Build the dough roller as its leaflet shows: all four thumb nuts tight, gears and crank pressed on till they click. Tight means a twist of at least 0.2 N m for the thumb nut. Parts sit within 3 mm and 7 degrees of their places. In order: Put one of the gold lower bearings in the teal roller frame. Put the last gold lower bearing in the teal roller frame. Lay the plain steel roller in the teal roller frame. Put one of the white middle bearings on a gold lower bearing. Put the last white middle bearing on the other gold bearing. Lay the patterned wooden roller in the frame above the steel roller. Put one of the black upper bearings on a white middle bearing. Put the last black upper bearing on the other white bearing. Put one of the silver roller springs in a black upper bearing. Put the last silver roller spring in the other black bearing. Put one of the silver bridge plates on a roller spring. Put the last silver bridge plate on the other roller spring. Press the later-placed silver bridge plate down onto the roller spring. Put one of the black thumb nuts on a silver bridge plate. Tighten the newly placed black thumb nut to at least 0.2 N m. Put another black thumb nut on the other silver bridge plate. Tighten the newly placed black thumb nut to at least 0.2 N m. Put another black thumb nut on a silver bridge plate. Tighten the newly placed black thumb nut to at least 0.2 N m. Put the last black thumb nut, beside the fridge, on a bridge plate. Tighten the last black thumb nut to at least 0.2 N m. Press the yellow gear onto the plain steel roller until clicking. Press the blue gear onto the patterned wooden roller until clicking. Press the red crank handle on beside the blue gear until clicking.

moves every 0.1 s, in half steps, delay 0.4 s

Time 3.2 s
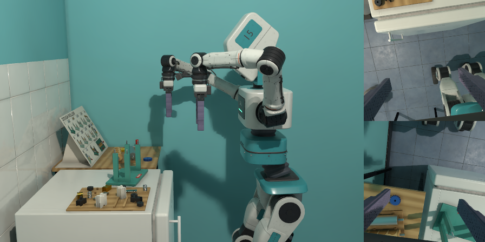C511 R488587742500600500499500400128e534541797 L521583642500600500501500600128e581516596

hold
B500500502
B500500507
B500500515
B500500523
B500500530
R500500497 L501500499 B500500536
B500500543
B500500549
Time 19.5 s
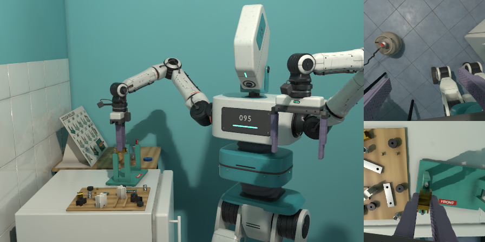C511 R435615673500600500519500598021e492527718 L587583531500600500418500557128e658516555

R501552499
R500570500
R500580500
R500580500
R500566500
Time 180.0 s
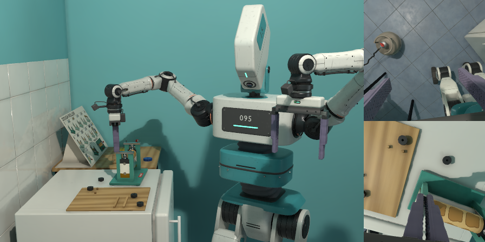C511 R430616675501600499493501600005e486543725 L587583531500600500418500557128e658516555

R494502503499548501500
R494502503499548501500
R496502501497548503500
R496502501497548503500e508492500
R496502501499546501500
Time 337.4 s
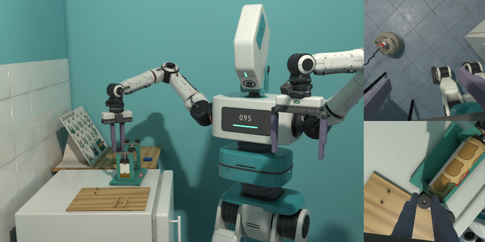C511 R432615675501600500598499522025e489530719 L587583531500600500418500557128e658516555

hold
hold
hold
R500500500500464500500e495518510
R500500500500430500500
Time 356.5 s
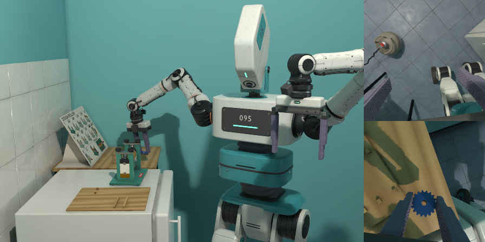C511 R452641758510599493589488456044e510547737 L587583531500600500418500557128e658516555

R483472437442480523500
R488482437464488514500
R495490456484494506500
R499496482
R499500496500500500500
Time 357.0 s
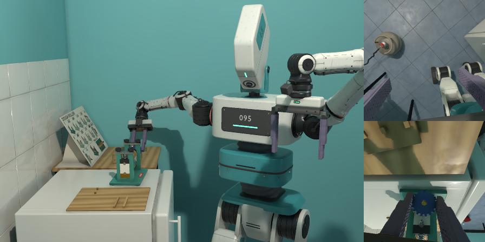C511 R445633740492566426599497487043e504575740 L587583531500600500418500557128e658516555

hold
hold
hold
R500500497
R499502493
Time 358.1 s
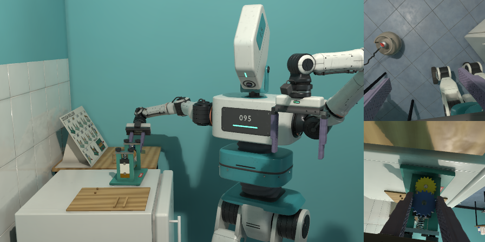C511 R443631730493558419600500491043e507576740 L587583531500600500418500557128e658516555

R498500489
R499500490
R500500489
R500500489
R498500489
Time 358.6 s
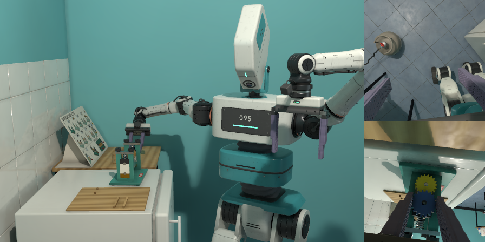C511 R443631727493558419600500491043e509575741 L587583531500600500418500557128e658516555

R498500489
R500500489
R499500490
R498500489
R499500487
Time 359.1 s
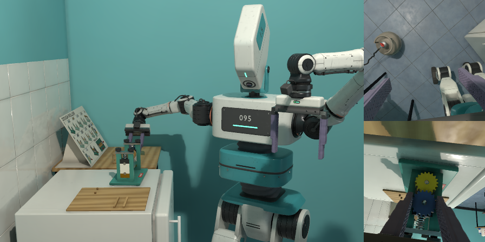C511 R443631724493558419600500491043e511574741 L587583531500600500418500557128e658516555

hold
R499500493
hold
hold
R499500499
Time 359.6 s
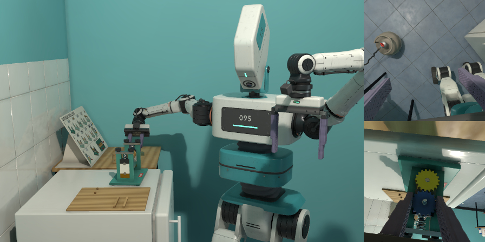C511 R443631721493559419600500491043e513574742 L587583531500600500418500557128e658516555

R499500501
R500500506
R500500508
hold
R500500503
hold
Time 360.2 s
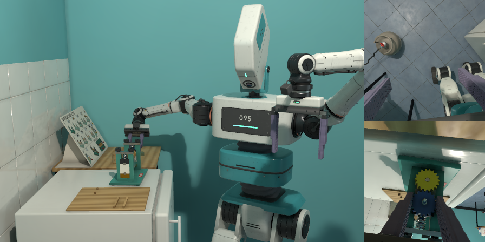C511 R443631721493558419600500491043e512574741 L587583531500600500418500557128e658516555

hold
hold
hold
R501500501500502500515
R501500501500502500512
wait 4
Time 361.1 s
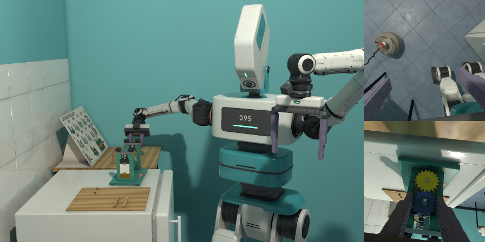C511 R443631722492558419600500491043e512574742 L587583531500600500418500557128e658516555

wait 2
R502490523
R504474543
R503438535e487482498
R501402513501498501500
R501394483507490505500
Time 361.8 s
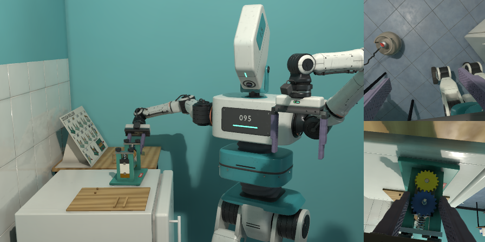C511 R443631723492558419600500490055e512574742 L587583531500600500418500557128e658516555

R500406453512482508500
R497442421518472511500
R497476397522464515500
R496496387526460517500e506464492
R494502388528460518500e492472491
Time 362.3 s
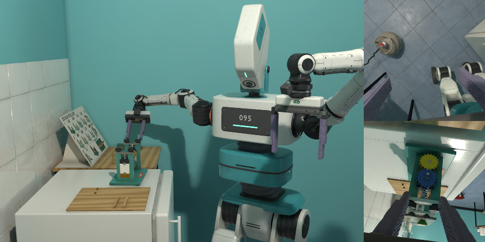C511 R444612728494560421600502494055e511565741 L587583531500600500418500557128e658516555

R493502389526460519500e478472488
R492502388525462518500e465470483
R492504388526462517500e451474480
R492502388528460518500e440476474
R490502389526460519500e431478466
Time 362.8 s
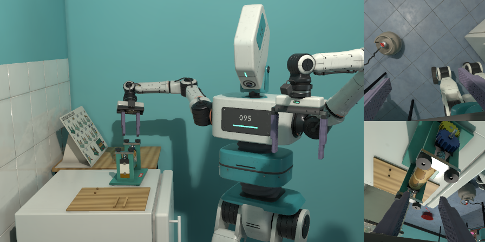C511 R443604698509579440594514532055e511550738 L587583531500600500418500557128e658516555

R490502389525462518500e418486459
R489500391526462517500
R490500395526462517500
R492500415518470513500
R492498439512478510500e434536458
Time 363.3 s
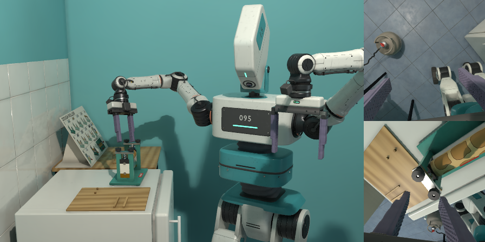C511 R441605667512594468571515569055e493543729 L587583531500600500418500557128e658516555

R493496452510482510500e441544460
R493498452511484509500e445536455
R493498454510484507500e458508452
R493498457508486506500e478470452
R494498462508486506500e490454457
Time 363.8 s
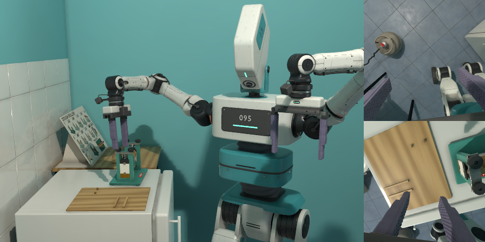C511 R438605644506599490547506588055e470550714 L587583531500600500418500557128e658516555

R498500474
hold
hold
hold
hold
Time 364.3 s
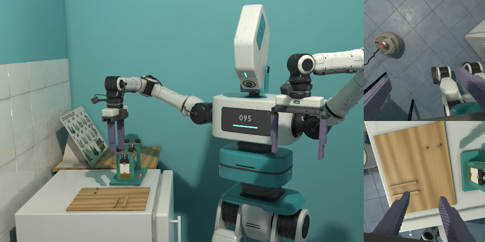C511 R437605633500600501534499594055e464544702 L587583531500600500418500557128e658516555

B498500504
B494500511
B489500518
B485500525
R501498499 B482499532
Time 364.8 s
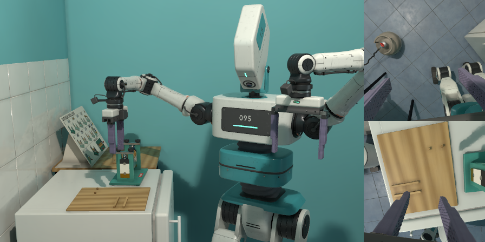C511 R437605632500600500534500594055e464545702 L587583531500600500417500556128e659516556

L501500501 B479499539
B475499545
L503500500 B471499551
B468498556
R500500500 B466498561
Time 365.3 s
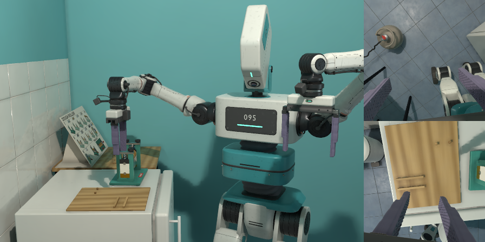C511 R442605625500600500525500597055e462544696 L601583539500600500413500549128e672516572

B463498565
B461498570
R500498500499498501500 B459497573
R500500500 L501498501 B457497576
R500500500500500500500 B456497579
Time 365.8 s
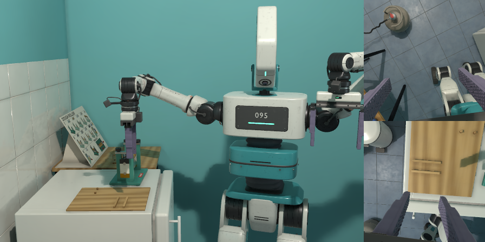C511 R457605610500600500504500600055e462544684 L631583560500600500404500529128e694516610

B455496581
B454496581
B454497581
B454497582
B455496581
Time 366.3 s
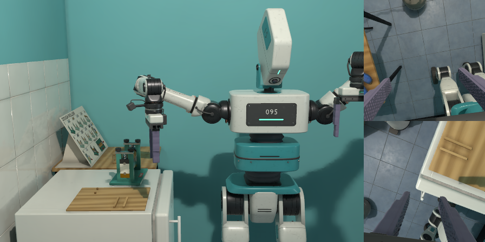C511 R483605596500600500474500597055e465543667 L663583599500600500400500500128e709516666

B456496580
B457497578
B458498575
B459498571
B462497568
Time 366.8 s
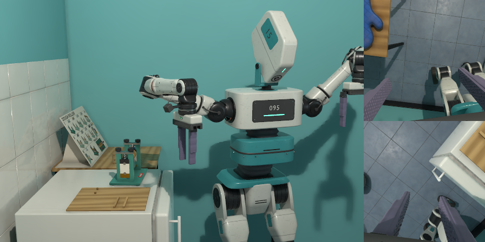C511 R512605591499600500445500584055e474543653 L683583650499600500405499469128e706516727

B464497564
B467498559
B470499553
R500500500 L499500499 B474499548
R499502499 B477499542
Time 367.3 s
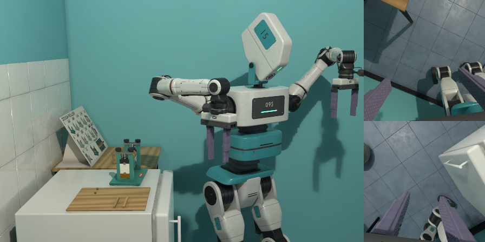C511 R539604593500600500424500565055e485543643 L687583698500600499417499444128e688516777

L500500497 B480499535
B483500529
R500500500 B488500522
R500500500 B492500515
R499502499 L502502496 B496500508
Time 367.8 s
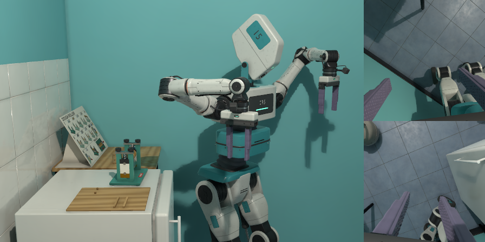C511 R556605599500600500413500550055e493544638 L682583729500600500430500429128e670516805

B499500501
L499500499 B500500493
B500500485
B500500478
R497500500 B500500471
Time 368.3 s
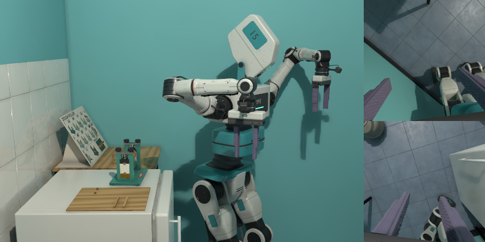C511 R561605602500600500410500544055e495544637 L679583739500600500434500425128e664516813

L501500499 B499500464
B499500458
B500500452
R499500499500502500500 L499500499 B500500446
R499500499 B500500440
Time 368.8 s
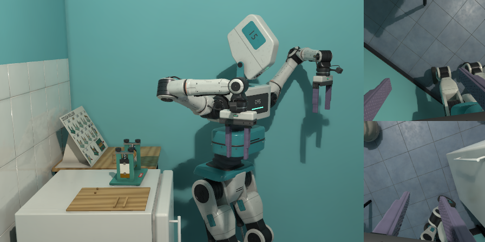C511 R552605603500600500413500550055e488544642 L678583732500600500429500429128e668516806

B500500435
B500500431
B500500428
R499500501 B500500425
B500500422
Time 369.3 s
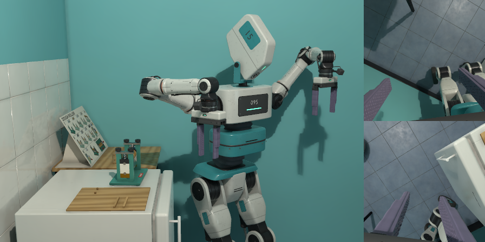C511 R523605609500600500425500567055e468545660 L673583711500600500417500444128e677516786

B500500420
B500500419
B500500418
B500500418
B500500419
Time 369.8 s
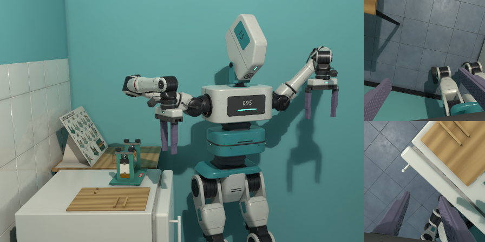C511 R482605630500600500450500586055e444545700 L656583680500600500404500473128e684516746

B500500421
B500500424
B500500427
B500500430
B500500434
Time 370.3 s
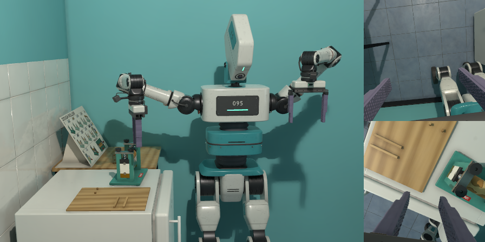C511 R450605663500600500479500598055e435545741 L631583656500600500400500504128e677516711

B500500438
B500500443
R501500499 B500500449
B500500456
B500500462
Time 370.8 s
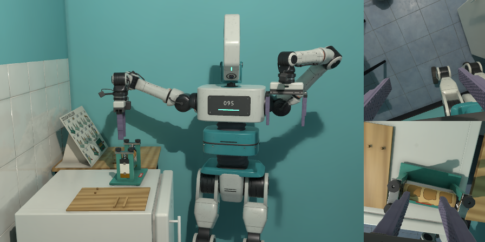C511 R432605699500600500506500600055e438545776 L604583643500600500405500531128e664516684

B500500469
B500500476
L503500500 B500500483
R500500497 B500500490
hold
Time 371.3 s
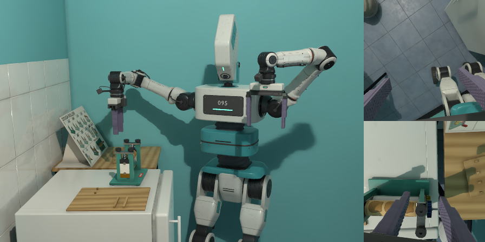C511 R426605722500600500523500597055e444545794 L586583639500600500411500546128e654516671

hold
hold
Re510476499
Re524446494
Re533434489
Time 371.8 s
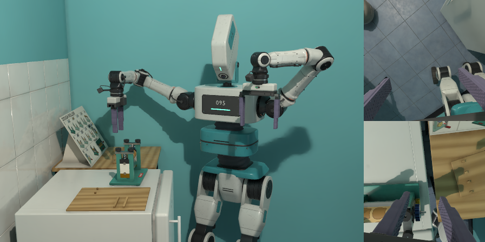C511 R424605730500600500528500596055e447544801 L580583638500600500414500551128e650516666

Re535434484
Re538434479
Re539434472
R501500501e539438469
R500500500e540444463
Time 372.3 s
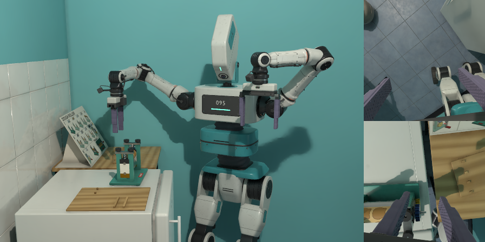C511 R424605729500600500528500596055e453531798 L580583638500600500414500551128e650516666

Re540448458
Re536458459
hold
hold
hold
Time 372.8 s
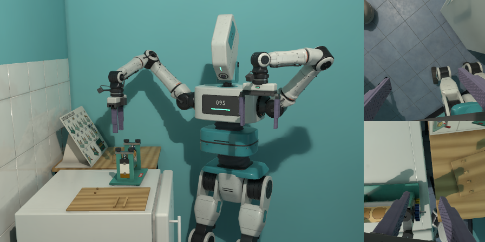C511 R424605730500600500528500596055e462517791 L580583638500600500414500551128e650516666

R497508532507516502482e502502511
R496516566515536502500e499508523
R495524597523552504500e493518537
R494530617530564505500e487526542
R495532627532570505500e481534545
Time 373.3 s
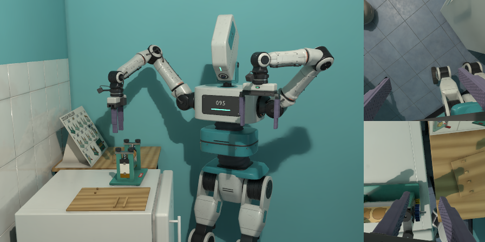C511 R424605730500600501530499595055e467512787 L580583638500600500414500551128e650516666

R496532629534570504500e478542544
R496532629534570504500e485532528
R498532630534570504500e491510503
R499530629535570506500e491500487
R499530626535570506500
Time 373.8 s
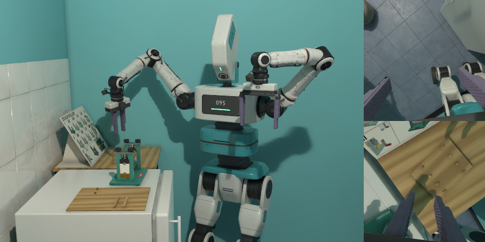C511 R423613760503597524576482562037e463520799 L580583638500600500414500551128e650516666

R499530626534570504500
R501530627534570504500
R501530625534570507500
R501530622534570507500e458546490
R501530619532568505500
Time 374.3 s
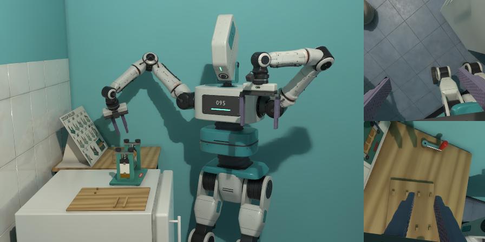C511 R422622795524586545597476494037e459523798 L580583638500600500414500551128e650516666

R499530610531564504500
R498538578523544504500
R500542541514524503500
R499528514
R498512504
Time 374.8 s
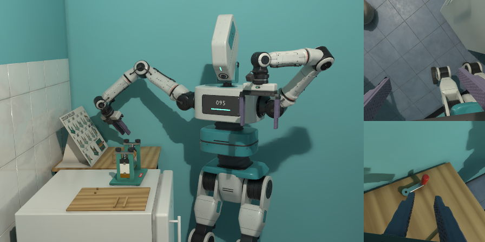C511 R422630828551574544571492430037e448539798 L580583638500600500414500551128e650516666

hold
R500502500500500500500
R500500500
hold
R499502499
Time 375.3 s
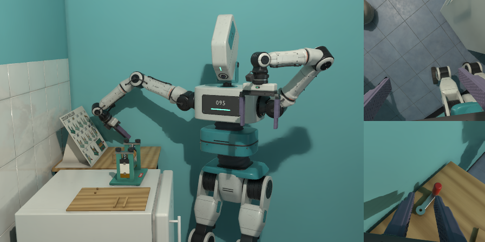C511 R422637837557571541558500419037e445547799 L580583638500600500414500551128e650516666

R500518503500504500500
R503536506500508500500
R503548506500506500500
R500550503
R499546499
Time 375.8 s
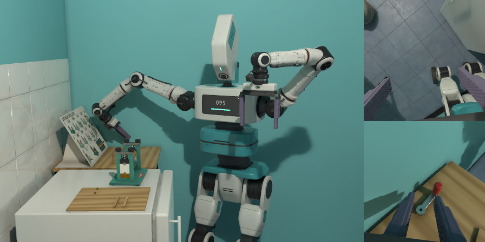C511 R422639837558571540557500418037e444549800 L580583638500600500414500551128e650516666

R499540499
R500524500
hold
hold
R499500499500500500463
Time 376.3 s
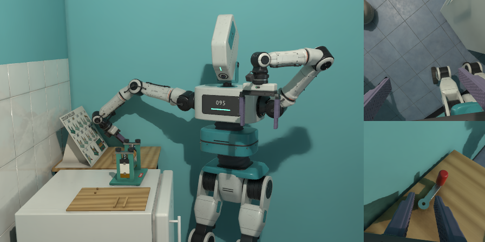C511 R422650837559571538555500416037e443558801 L580583638500600500414500551128e650516666

hold
R500500500
R501498501
hold
hold
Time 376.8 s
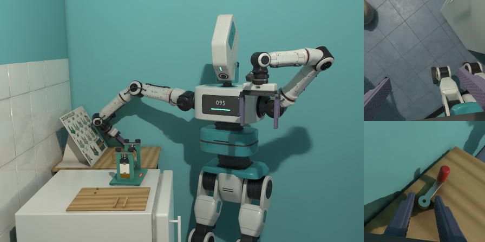C511 R422652837559571538555500416037e442560802 L580583638500600500414500551128e650516666

hold
hold
R499500499
hold
Re495500491
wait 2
R501500501
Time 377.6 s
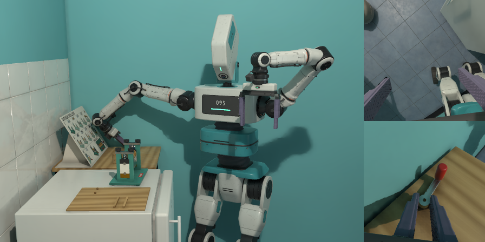C511 R422652837559571538555500416021e442560802 L580583638500600500414500551128e650516666

hold
R500500500
hold
R499484499
R500462500
